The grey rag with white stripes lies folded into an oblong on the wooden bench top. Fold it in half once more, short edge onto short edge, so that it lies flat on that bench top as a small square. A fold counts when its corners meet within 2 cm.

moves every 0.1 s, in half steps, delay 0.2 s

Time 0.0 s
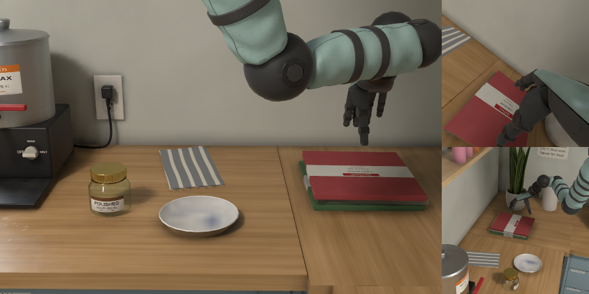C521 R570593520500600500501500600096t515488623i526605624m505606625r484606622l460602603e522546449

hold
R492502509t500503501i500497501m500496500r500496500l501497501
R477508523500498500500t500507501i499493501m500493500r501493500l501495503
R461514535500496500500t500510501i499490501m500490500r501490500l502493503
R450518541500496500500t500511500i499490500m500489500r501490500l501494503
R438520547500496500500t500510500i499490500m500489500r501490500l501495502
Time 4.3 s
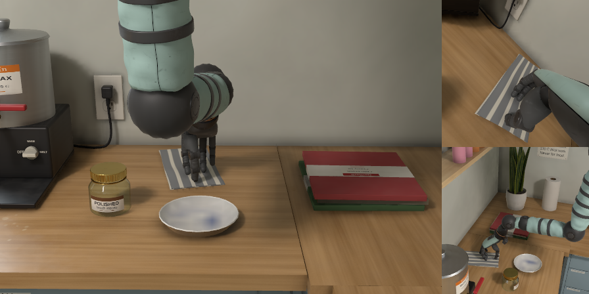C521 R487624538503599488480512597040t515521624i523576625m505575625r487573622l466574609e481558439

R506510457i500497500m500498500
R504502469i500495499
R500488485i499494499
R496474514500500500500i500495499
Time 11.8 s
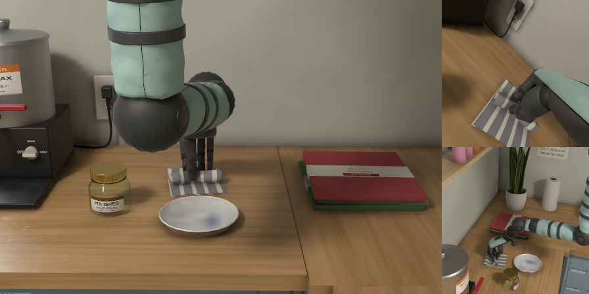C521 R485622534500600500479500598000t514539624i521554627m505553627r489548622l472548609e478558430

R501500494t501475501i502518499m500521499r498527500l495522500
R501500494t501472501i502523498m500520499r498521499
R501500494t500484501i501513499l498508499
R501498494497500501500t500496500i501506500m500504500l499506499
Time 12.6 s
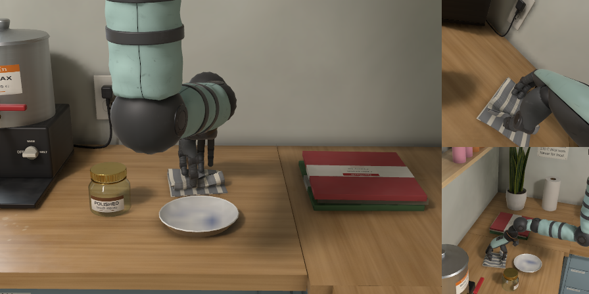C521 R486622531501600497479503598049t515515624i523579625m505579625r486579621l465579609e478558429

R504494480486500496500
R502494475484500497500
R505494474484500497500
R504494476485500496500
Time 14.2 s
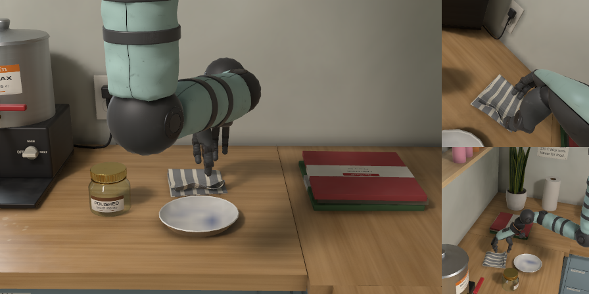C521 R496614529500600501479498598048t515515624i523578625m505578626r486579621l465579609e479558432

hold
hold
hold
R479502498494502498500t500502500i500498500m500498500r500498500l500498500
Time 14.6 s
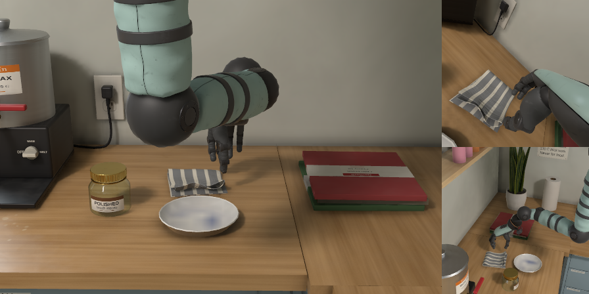C521 R501615532499600502479498598048t515515624i523578625m505578626r486579621l465579609e481558435

R459504495486502496500t500505500i500495500m500494500r500495500l501495500
R442506493480502496500t500509500i499492500m500491500r501492500l502492500
R440506494478504495500t500511500i499490500m500490500r501490500l502490500
R436510492477504497500t500511500i499489500m500489500r501489500l502489500
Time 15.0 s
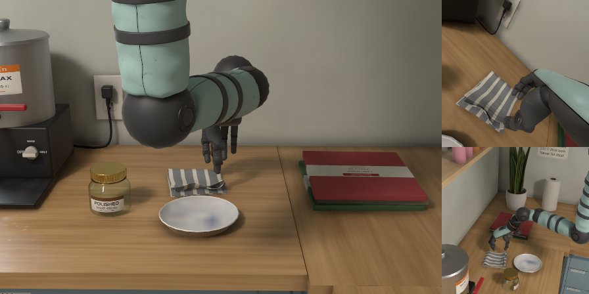C521 R495615531501600495480505598042t515518624i523575625m505575626r487576621l466576609e480558434

R443516491479504498500t500509500i500495500m500494500r501493500l501495500
R462526488486504496500t500504500i500495500m500495500r500495500l501495500
R477534482493502497500t500499500i500499500m500499500r500497500
R494528473496500498500t501507498i500494499m500496499
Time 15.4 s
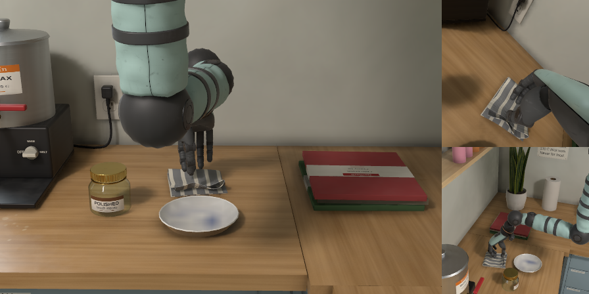C521 R483618529503598479483521596018t515531624i522564625m505563626r488564621l468565609e479558434

R504516471t500501500i500499500m500499500
R505506474t500505499i500498499m500498499r500497500l501497500
R503502477t501510497i500495499m500497499r501494500l501495500
R504500480t500499500i500500501m500501500r500501500l500501500
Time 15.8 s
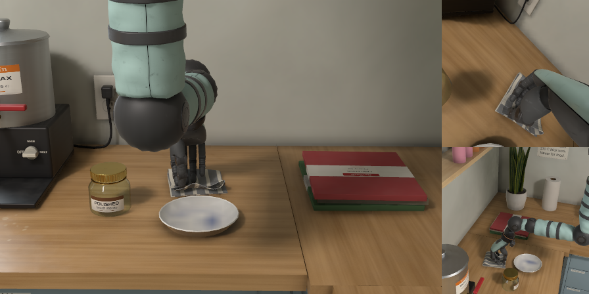C521 R481623523504597476484524596012t515534624i522561625m505561625r488562621l469562609e478558429

R503500477r500502500
R502500479t499493502i500503501m500502501
R503498482l500501500
R503484488
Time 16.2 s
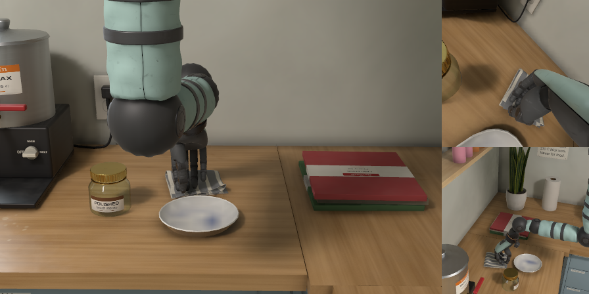C521 R482623519504597477484524596011t515534624i522560626m505561625r488561622l469562609e477558424

R505468498
R517464516506500502500
R529470528510500502500
R538480534514500504500
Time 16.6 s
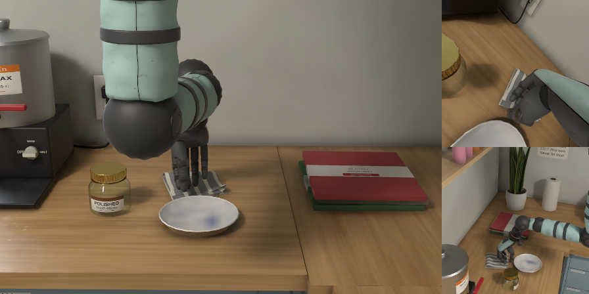C521 R483618517504597477484523596014t515532624i522561626m505561626r488561622l469563609e476558425

R541490537515500504500
R543496538514500502500
R537496535514500502500
R524498521
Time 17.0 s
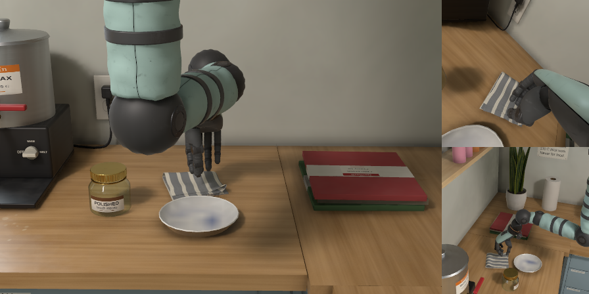C521 R492615525502599488483512598014t515532624i522561626m505561626r488561622l469563609e478558430

hold
hold
hold
R503500503504498500500t500499500i500502500m500502500r500502500l500501500
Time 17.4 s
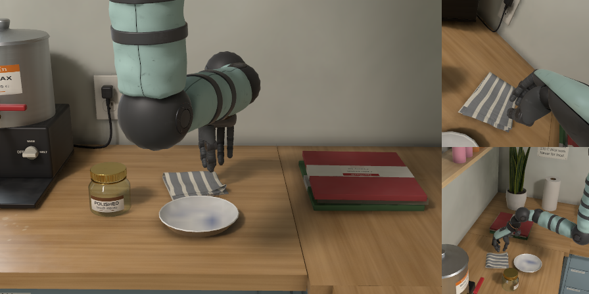C521 R496615529501600493483507598014t515532624i522561626m505561626r488561622l469563609e479558432

R507502505506494501500t500495500i500505500m500505500r500505500l499505500
R511506505506492502500t500492500i501508500m500508500r499508500l498508500
R513506506506492502500t500489500i501510500m500510500r499510500l498509500
R511506505506492501500t500489500i501510500m500510500r499511500l498510500
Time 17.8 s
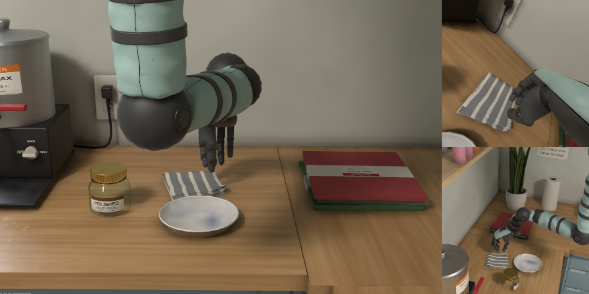C521 R497615530501600496480504598020t515530624i522564626m505564625r488564622l468566609e480558433

R509508504506494501500
R508514506504494502500
R507522503504494502500r500501500
R506524502
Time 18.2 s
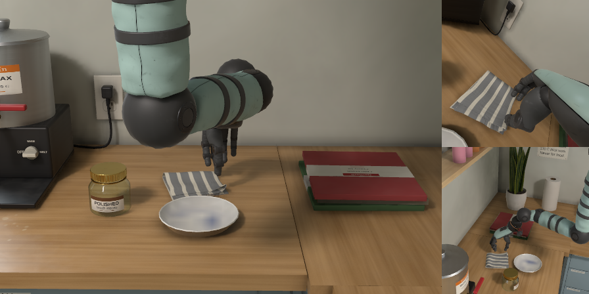C521 R499617531500600500475500597042t515518624i523575626m505575626r487576622l466576609e481558435

R501526498
R499524502
R500520500
R500512500
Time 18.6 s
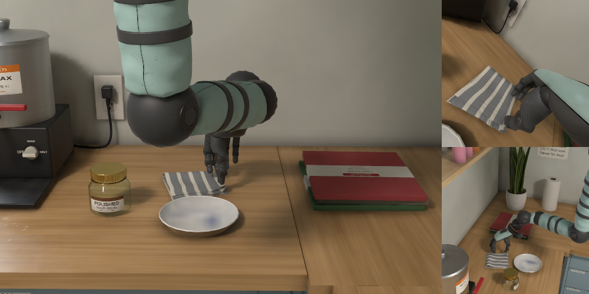C521 R500622532499600501473498596044t515517624i523576626m505576626r487577622l466577609e482558435

hold
hold
hold
R500484500
R500464500
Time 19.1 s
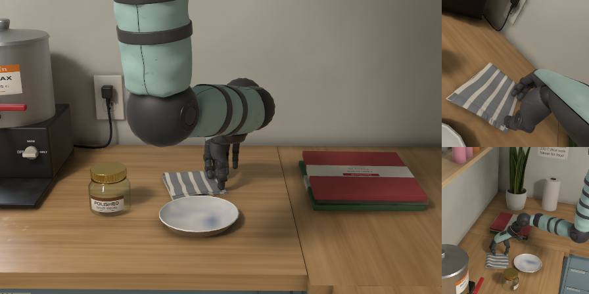C521 R500624532500600501473498596044t515517624i523576626m505576626r487577622l466577609e482558435

R502448496500502500500
R504438491500506500500
R505436483500512500500
R506438476498516499500
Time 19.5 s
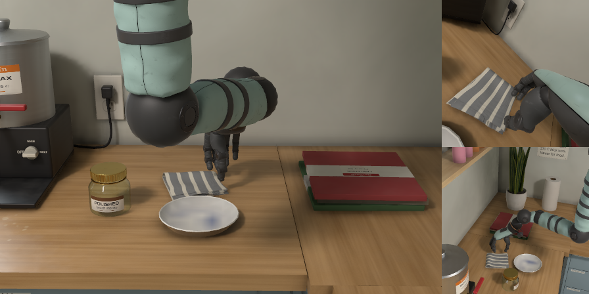C521 R500615531500600502474498597044t515517624i523576626m505576626r487577622l466577609e481558434

R507442473497518501500
R508448475497518501500
R506468485498512499500
hold
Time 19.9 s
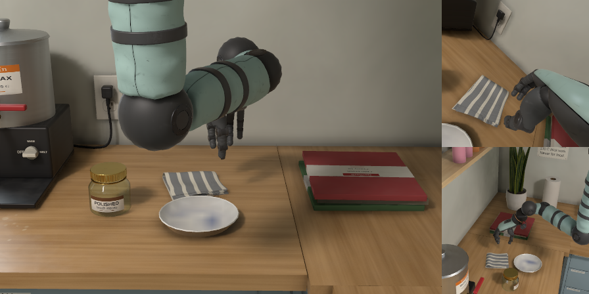C521 R501602526500600501486499599044t515517624i523576626m505576626r487577622l466577609e479558431

hold
hold
hold
hold
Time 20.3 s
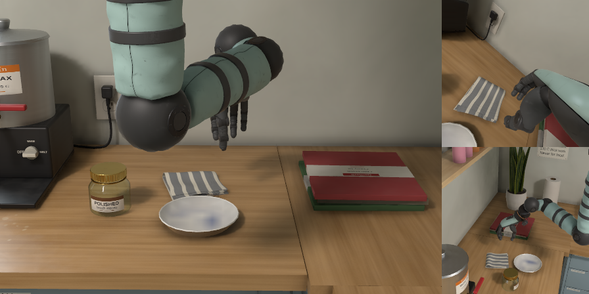C521 R502599524500600500490500599044t515517624i523576626m505576626r487577622l466577609e479558431

hold
hold
hold
hold
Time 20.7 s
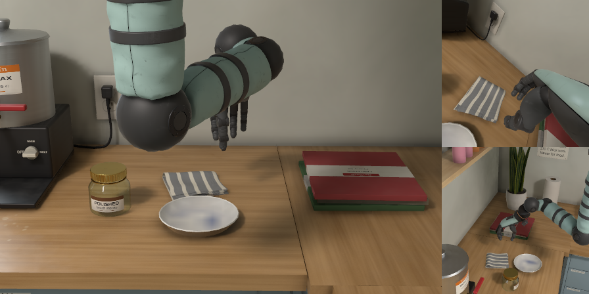C521 R502599524500600500490500599044t515517624i523576626m505576626r487577622l466577609e479558431

hold
hold
hold
hold
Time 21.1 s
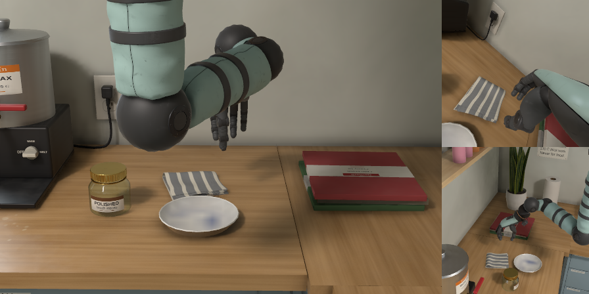C521 R502599524500600500490500599044t515517624i523576626m505576626r487577622l466577609e479558431

done
